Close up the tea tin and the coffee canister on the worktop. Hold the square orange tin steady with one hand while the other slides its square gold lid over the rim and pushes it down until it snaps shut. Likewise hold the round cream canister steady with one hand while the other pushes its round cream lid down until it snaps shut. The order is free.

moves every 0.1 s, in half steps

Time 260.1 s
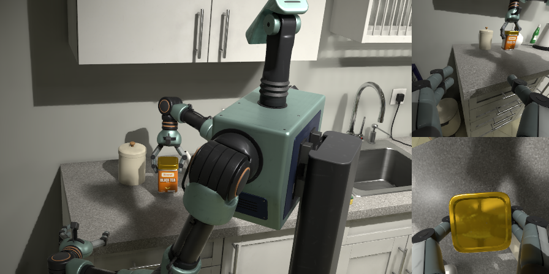C522 R481708676502596472400500494067t500458645i512542646m488542646e538659637 L426716572505517598600500495098t500558645i512443647m488443647e493686481

R609504545500484500500
R610502536500484500500
R611498528500482500500
R614496518500480500500
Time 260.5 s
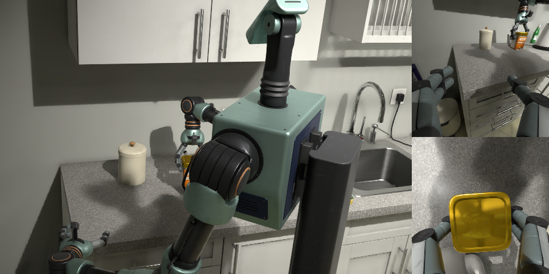C522 R504709684505596473402500482067t500458645i512542646m488542646e557659643 L426716572505517598600500495098t500558645i512443647m488443647e493686482

R616496510500478500500
R616494506500478500500
R619496505500478500500
R607504501500480500500
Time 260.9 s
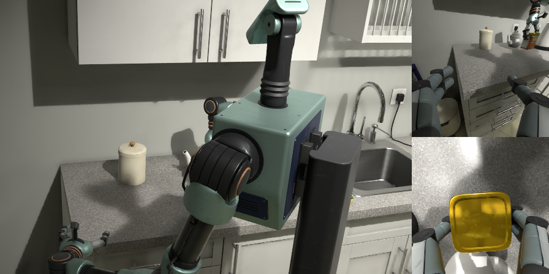C522 R527709687509596474406500467067t500458645i512542646m488542646e581651647 L426716572505517598600500495098t500558645i512443647m488443647e493686482

R589518498500484500500
R557532498498490499500
R525538499
R504526497
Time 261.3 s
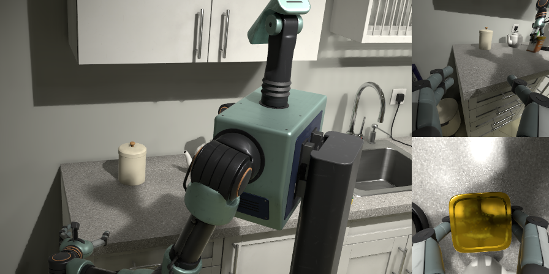C522 R540715687511596474409500459067t500458645i512542646m488542646e590646648 L426716572505517598600500495098t500558645i512443647m488443647e493686482

hold
R502500496
hold
Rt500525495i500477496m500476496
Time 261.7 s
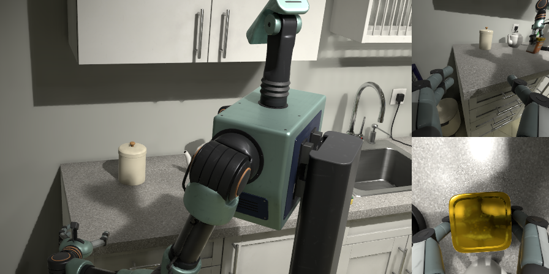C522 R540716687511596474409500459067t500458645i512542646m488542646e590647647 L426716572505517598600500495098t500558645i512443647m488443647e493686482

Rt500509499i500492499m500492499
Rt500499500i500501500m500501500
Rt500498500i500502500m500502500
Rt500497500i500503500m500503500
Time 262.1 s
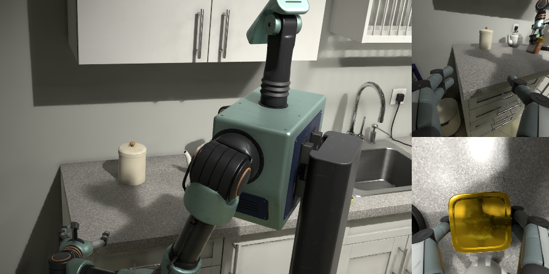C522 R540716687511596474409500459073t500455645i512544646m488544646e590647647 L426716572505517598600500495098t500558645i512443647m488443647e493686482

Rt500497500i500504500m500504500
Rt500491500i500508500m500508500
Rt500493501
Ri500504500m500504500
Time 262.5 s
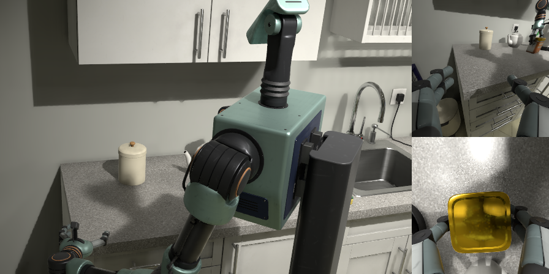C522 R540717687511596474409500459087t500447645i512551647m488551646e590647647 L426716572505517598600500495098t500558645i512443647m488443647e493686482

hold
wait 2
R501492498t500498500i500503500m500503500
R498470504t500493500i500508500m500508500
R495442511t500493500i500508500
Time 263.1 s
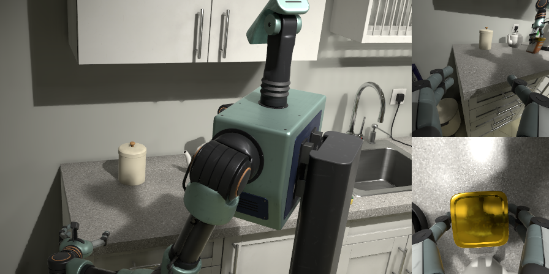C522 R539713688511596474409500459097t500442646i512557647m488557647e590646648 L426716572505517598600500495098t500558645i512443647m488443647e493686482

R491416518502500501500
R484406514502502501500
R464422491500514500500m500501500
R446446461500526500500
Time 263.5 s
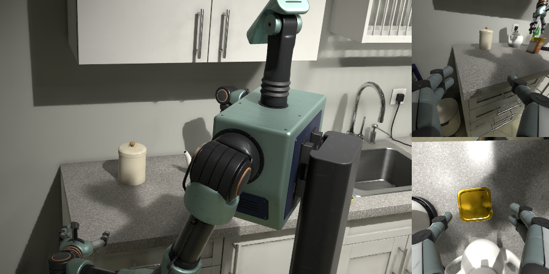C522 R534697689510596474406500465103t500439646i512560647m488559647e589639652 L426716572505517598600500495098t500558645i512443647m488443647e493686482

R435470439500534500500
R436484436500534500500
R446492443500528500500
R462494460500520500500
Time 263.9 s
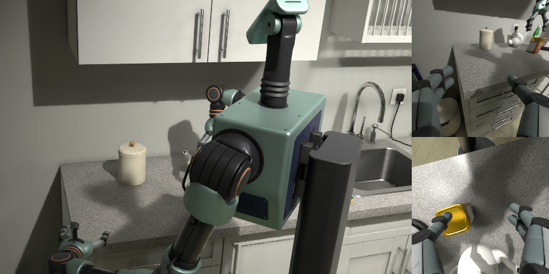C522 R521694678504596473401501486104t500439646i512560647m488560647e587643651 L426716572505517598600500495098t500558645i512443647m488443647e493686482

R481494477
R496496491499504502500
hold
hold
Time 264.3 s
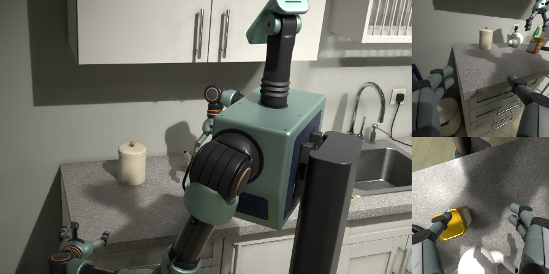C522 R520694676503596473401500489104t500439646i512560647m488560647e586644650 L426716572505517598600500495098t500558645i512443647m488443647e493686482

R502498496
hold
R500498496
R501498494
hold
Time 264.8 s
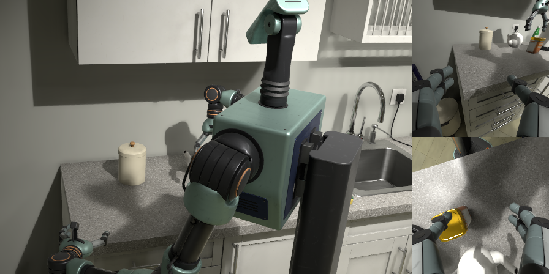C522 R520694676503596473401500489104t500439646i512560647m488560647e586644650 L426716572505517598600500495098t500558645i512443647m488443647e493686482

hold
hold
R478494482498510499500t500492500i500508500m500508500
R454490467498522499500t500488501i500511501m500511501
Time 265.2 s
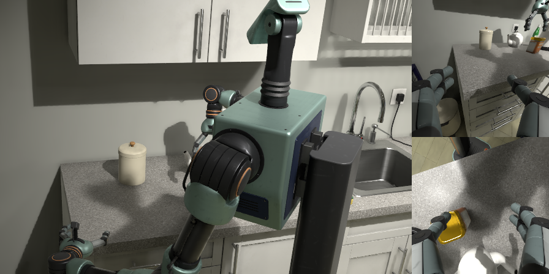C522 R517694674502596472400500493113t500434646i512565647m488564647e585646650 L426716572505517598600500495098t500558645i512443647m488443647e493686482

R430488453497530501500t500491501i500511500m500511500
R425488450496534500500t500493500i500507500m500507500
R435488455496530500500
R452490466497522501500t500498499
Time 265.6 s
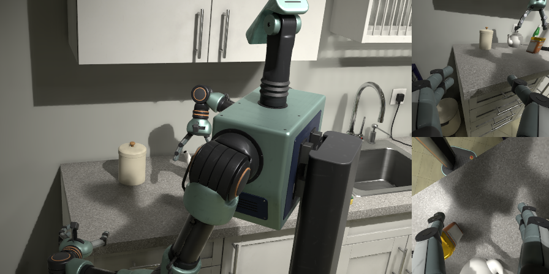C522 R503692665496595470401500515126t500425646i512574647m488574647e574655646 L425716572505517598600500495098t500558645i512443647m488443647e493686482

R478494482499512502500
R493496492
hold
hold
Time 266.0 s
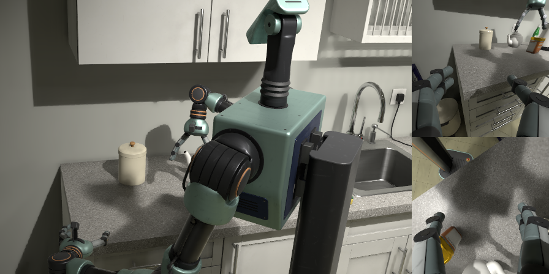C522 R501691664494595469402500518126t500425645i512574647m488574647e572657645 L426716572505517598600500495098t500558645i512443647m488443647e493686482

hold
hold
hold
hold
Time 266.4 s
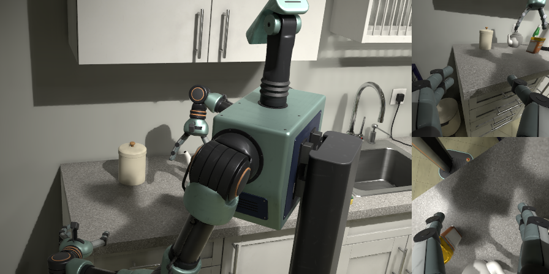C522 R501692664494595469402500518126t500425645i512574647m488574647e572657645 L426716572505517598600500495098t500558645i512443647m488443647e493686482

hold
hold
R502498496
hold
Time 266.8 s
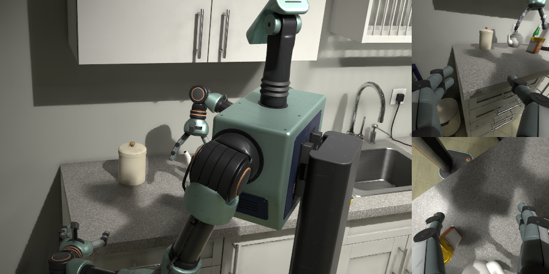C522 R501692664494595469402500518126t500425645i512574647m488574647e572657645 L426716572505517598600500495098t500558645i512443647m488443647e493686482

hold
hold
hold
hold
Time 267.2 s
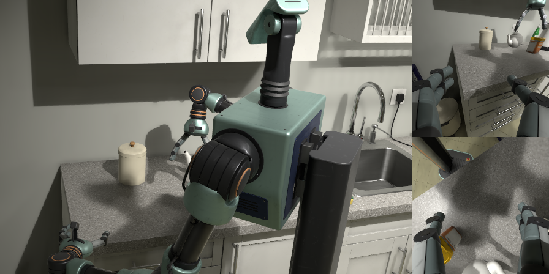C522 R501692664494595469402500518126t500425645i512574647m488574647e572657645 L426716572505517598600500495098t500558645i512443647m488443647e493686482

done
